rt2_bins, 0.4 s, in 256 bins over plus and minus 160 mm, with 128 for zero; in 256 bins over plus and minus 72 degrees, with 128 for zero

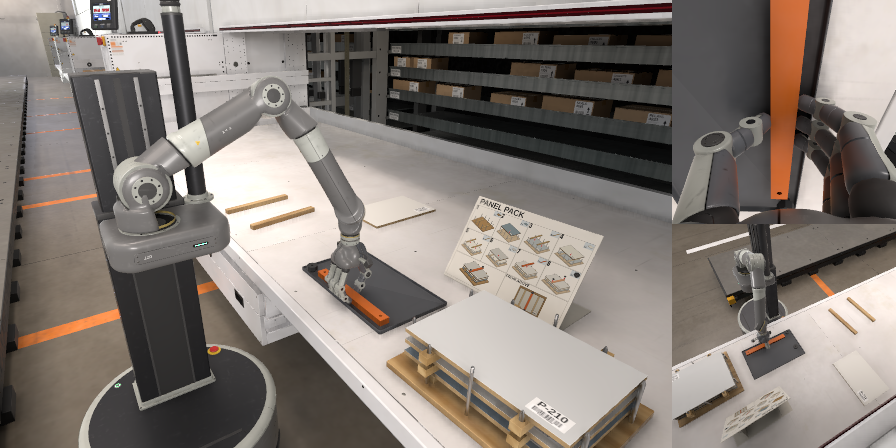R 171 536 582, 0 0 -100, 1 -100 0, 30, tips 0 -29 176, 30 25 178, 0 25 178, -30 25 178. Base. Camera 1193 -144 1342, -78 48 -39, 53 85 -1

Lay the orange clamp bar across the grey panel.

0 128 128 128 128 128 128 233 128 137 124 128 122 127 128 123 127 128 123 127 128 128 128
